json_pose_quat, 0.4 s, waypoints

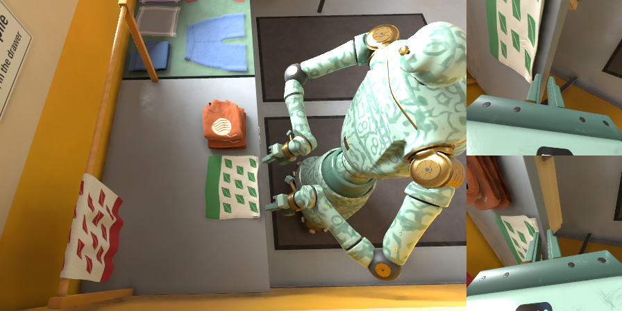R 476 13 826, 60 -5 -80, -80 6 -60, 14. L 489 221 824, 61 -3 -80, -79 5 -61, 14. Base. Camera 650 459 1896, -3 -41 -91, -100 8 -1
{"right": {"position": [0.476, 0.013, 0.826], "rotation": [0.214, -0.646, 0.694, -0.235], "gripper": 0.014}, "left": {"position": [0.489, 0.221, 0.824], "rotation": [0.220, -0.649, 0.691, -0.232], "gripper": 0.014}, "base": [0.000, 0.000, 0.000]}

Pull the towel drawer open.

{"right": {"position": [0.474, 0.006, 0.825], "rotation": [0.216, -0.645, 0.694, -0.235]}, "left": {"position": [0.491, 0.216, 0.834], "rotation": [0.211, -0.663, 0.680, -0.229]}}
